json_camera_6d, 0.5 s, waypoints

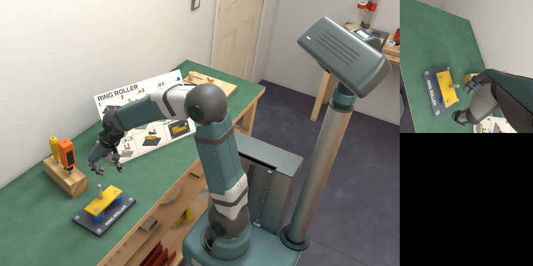R -302 126 1309, 27 64 72, -96 13 24, 52, tips 15 13 124, 21 80 126, 4 80 125. Base. Camera 1133, 7 -78 -62
{"arm": {"position": [-0.302, 0.126, 1.309], "rotation": [-0.062, 0.756, -0.652, -0.961, 0.131, 0.244], "gripper": 0.052, "thumb": [0.015, 0.013, 0.124], "index": [0.021, 0.080, 0.126], "middle": [0.004, 0.080, 0.125]}, "base": [0.000, 0.000, 0.000]}

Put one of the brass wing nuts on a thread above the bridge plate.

{"arm": {"position": [-0.293, 0.126, 1.309], "rotation": [-0.679, 0.345, -0.648, -0.723, -0.464, 0.512], "gripper": 0.052, "thumb": [0.015, 0.013, 0.124], "index": [0.021, 0.080, 0.126], "middle": [0.004, 0.080, 0.125]}, "base": [0.000, 0.000, -0.001]}
